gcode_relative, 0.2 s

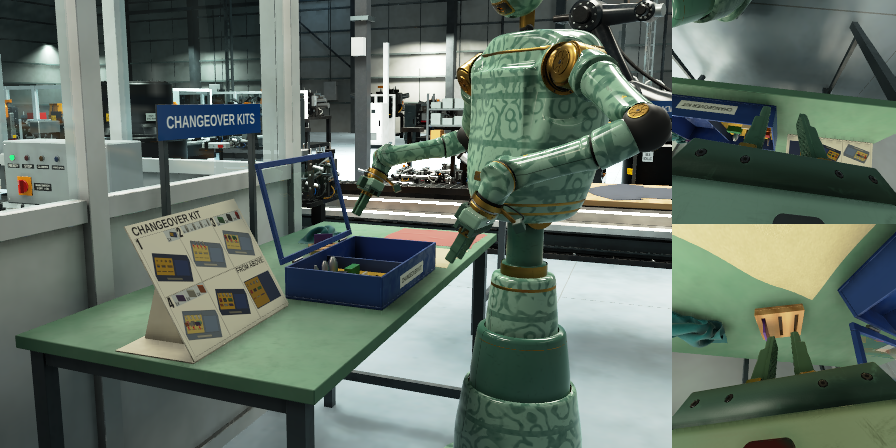R 305 -546 141, 50 1 -86, -1 100 1, 20. L 338 260 165, 31 -38 -87, 77 64 0, 37. Base. Camera 1024 1632 504, -28 -94 -17, -96 28 -1

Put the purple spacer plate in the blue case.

T1 G91 G1 X30.5 Y-24.6 Z-9.0 A-0.1 B0.1 C-3.6 S20.1
